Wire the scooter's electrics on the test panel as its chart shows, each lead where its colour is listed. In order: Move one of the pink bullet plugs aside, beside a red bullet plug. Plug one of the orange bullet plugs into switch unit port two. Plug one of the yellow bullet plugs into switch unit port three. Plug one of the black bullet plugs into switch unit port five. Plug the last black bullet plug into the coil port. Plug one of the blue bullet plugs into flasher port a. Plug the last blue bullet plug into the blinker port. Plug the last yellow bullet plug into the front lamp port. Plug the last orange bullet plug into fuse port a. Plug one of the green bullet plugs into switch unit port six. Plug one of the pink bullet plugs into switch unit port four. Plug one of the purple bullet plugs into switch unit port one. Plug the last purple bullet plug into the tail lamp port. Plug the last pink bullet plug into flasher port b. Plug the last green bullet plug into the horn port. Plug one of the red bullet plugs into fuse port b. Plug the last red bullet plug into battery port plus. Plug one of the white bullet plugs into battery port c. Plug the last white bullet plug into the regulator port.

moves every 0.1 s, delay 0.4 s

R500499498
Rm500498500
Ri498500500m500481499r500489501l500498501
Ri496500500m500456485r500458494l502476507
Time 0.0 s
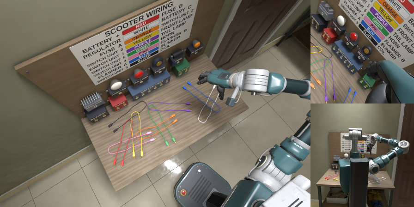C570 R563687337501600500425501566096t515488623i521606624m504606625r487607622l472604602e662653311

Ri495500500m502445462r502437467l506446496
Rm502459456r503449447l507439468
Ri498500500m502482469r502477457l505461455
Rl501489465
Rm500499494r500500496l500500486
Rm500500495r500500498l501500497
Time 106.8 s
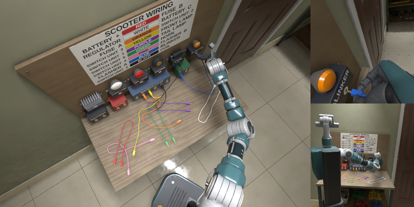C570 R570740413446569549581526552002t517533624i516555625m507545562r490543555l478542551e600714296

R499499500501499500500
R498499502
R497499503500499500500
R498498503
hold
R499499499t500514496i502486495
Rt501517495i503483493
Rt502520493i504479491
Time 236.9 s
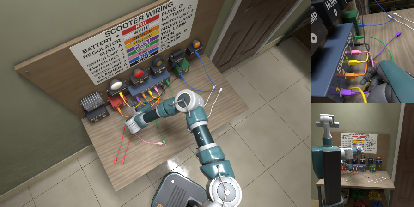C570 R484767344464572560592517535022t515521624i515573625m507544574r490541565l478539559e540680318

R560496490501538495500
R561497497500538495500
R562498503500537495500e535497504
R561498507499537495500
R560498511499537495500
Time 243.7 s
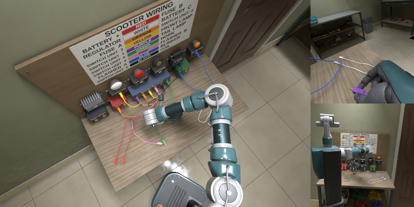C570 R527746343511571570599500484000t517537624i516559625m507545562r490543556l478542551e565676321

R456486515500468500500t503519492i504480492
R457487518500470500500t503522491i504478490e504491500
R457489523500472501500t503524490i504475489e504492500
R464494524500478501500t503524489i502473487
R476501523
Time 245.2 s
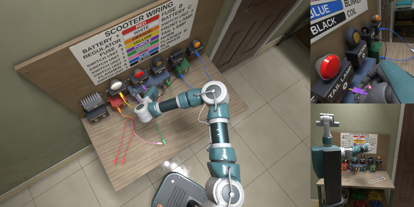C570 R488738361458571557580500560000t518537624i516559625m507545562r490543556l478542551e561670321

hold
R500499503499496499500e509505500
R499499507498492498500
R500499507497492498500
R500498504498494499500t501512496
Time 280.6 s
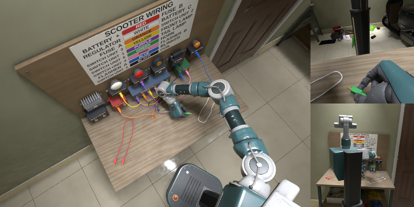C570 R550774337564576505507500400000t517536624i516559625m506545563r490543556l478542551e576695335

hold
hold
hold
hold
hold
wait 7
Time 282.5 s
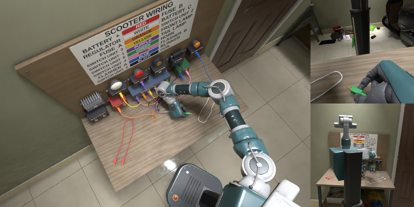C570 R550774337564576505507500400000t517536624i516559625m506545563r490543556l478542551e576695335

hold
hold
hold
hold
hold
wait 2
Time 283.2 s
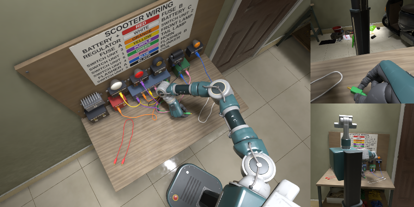C570 R550774337564576505507500400000t517536624i516559625m506545563r490543556l478542551e576695335

hold
hold
hold
hold
hold
hold
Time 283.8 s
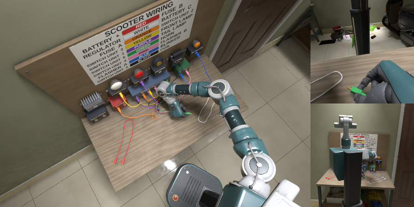C570 R550774337564576505507500400000t517536624i516559625m506545563r490543556l478542551e576695335

R500486499
R499471500
R491458508
R484455517500498500500
R481463519500490500500e479482499
R483475515500480500500t501514495i502486495e473479497
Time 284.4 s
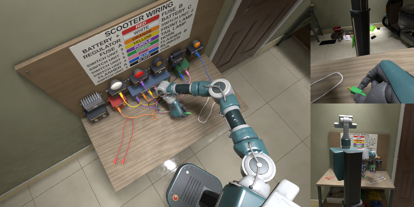C570 R550767337564577505507500400000t517536624i516559625m506545563r490543556l478542551e578692336

R486483511500472500500t502516494i503483493e469476496
R488485510500469501500t502514495i502486495m500500499e473476496
R490487510500469501500t502512496i502487495
R490488510501469501500
R490488510500469500500i502488496
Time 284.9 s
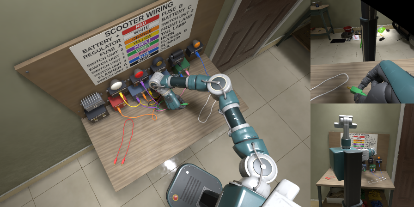C570 R542753346561577519530500405000t516537624i516558625m506545563r490543556l478542551e569682335

R489487511500469500500
R489488511500470500500t501510497i502490497
R489488511500470501500
R490489512500469501500
R491489512500469501500
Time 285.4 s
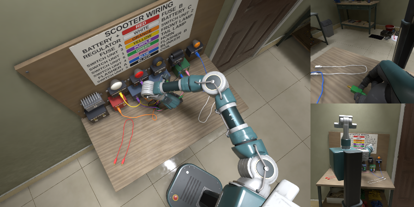C570 R534747354539578549579500439000t517538623i516557625m506545562r490543556l478542551e564674334

R491489513500470500500e510485502
R490489513500470500500e514489503
R489489514500469500500
R490490514500469500500t500510496i501488495
R490490516500469500500t501513495i502485494
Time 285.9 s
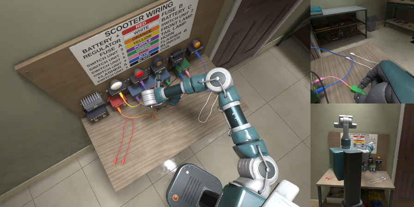C570 R529742361511579561598500483000t517538624i517558625m506545562r490543556l478542551e568667335

R490492516500469500500t502516494i503483493e529497504
R490495517500469501500t501513495i502487495e536506505
R491498517500471500500t501516494i502484493e536512504
R491500518500480500500t501518493i502481492e522510502
R491502515501490500500t502520491i504479490e507507501
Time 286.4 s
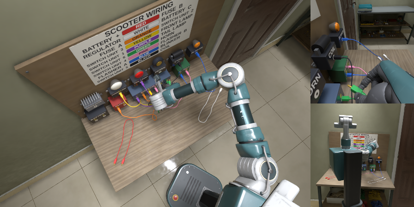C570 R522737369478580557593500536000t517538623i517557625m506545562r490543556l478542551e579662337

R493501509t502523490i504477489
Ri505476489
R500500499500500501500t500515494i502483493
Rt501508497i500490496
hold
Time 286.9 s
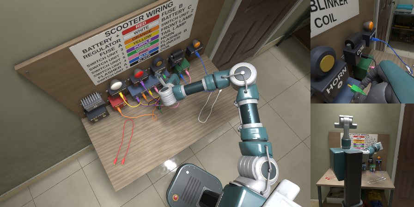C570 R516738377463580548578499562000t517539623i518557625m506545562r490543556l478542551e588666338

R501499498
hold
hold
hold
hold
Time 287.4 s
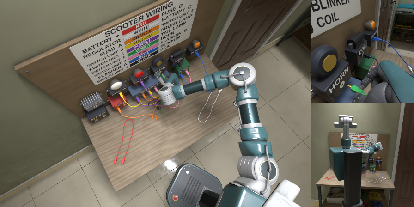C570 R517738377462580547578500562000t517538623i516557625m506545562r490543556l478542551e588666338

hold
hold
hold
hold
hold
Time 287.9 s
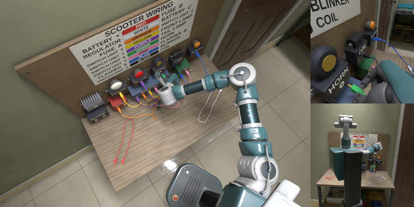C570 R517738377462580548578500562000t517538623i516557625m506545562r490543556l478542551e588666338

hold
hold
hold
hold
hold
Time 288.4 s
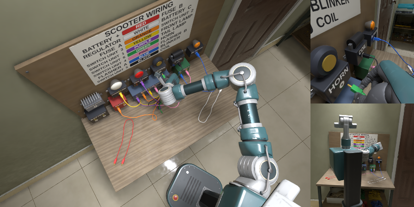C570 R517738377462580547578500562000t517538623i516557625m506545562r490543556l478542551e588666338

hold
hold
hold
hold
hold
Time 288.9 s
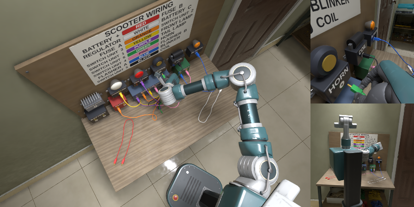C570 R517738377462580548578500562000t517538623i516557625m506545562r490543556l478542551e588666338

hold
hold
hold
hold
hold
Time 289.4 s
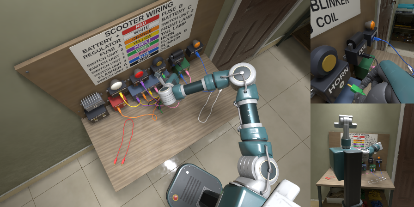C570 R517738377462580548578500562000t517538623i516557625m506545562r490543556l478542551e588666338

hold
hold
hold
hold
R498499503494499496500
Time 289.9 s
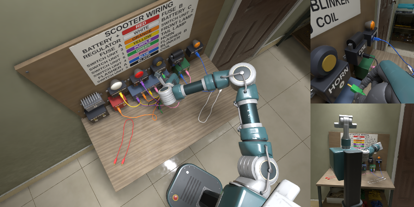C570 R517738377462580548578500562000t517538623i516557625m506545562r490543556l478542551e588666338

R495499508488497493500
R494498508487497493500t500511496i502489496
R496499504491497495500t499510497i501490497
R498499501496498497500
Rt500509497i502490497
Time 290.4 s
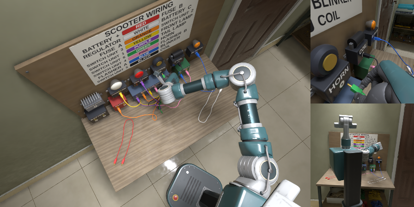C570 R515738379466586538577502564000t517538623i516557625m506545562r490543556l478542551e587665338

hold
hold
hold
hold
hold
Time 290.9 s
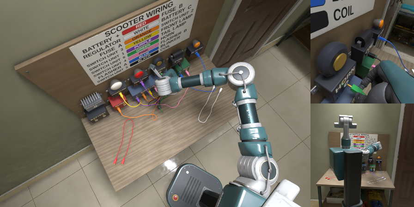C570 R515739380469590532576503565000t516539623i516558625m506545562r490543556l478542551e586665338

R500498499496502498500
R499497499492504496500
R498497499492504496500t501510497i501488495
R499498499495502497500t501508497i501489496
R501499499498501498500
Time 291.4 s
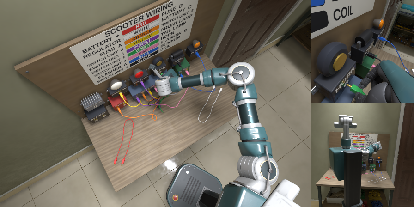C570 R515739380470590531576503564000t516539623i517557625m506545562r490543556l478542551e586665338

Rt502510497
hold
hold
hold
hold
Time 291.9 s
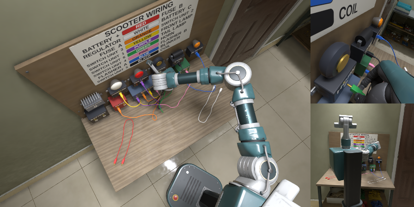C570 R515738380476594525579504561000t516538623i516557625m506545562r490543556l478542551e582664338

hold
hold
hold
hold
hold
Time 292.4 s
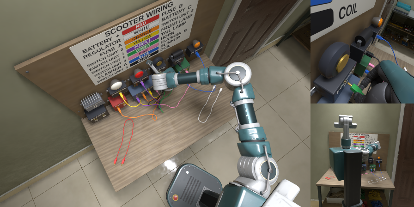C570 R515738380476594525579504561000t517538624i516557625m506545562r490543556l478542551e582664338

hold
hold
hold
hold
hold
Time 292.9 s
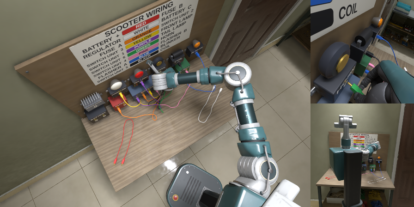C570 R515738380476594525579504561000t517538624i516557625m506545562r490543556l478542551e582664338

hold
Rt500510496
hold
hold
hold
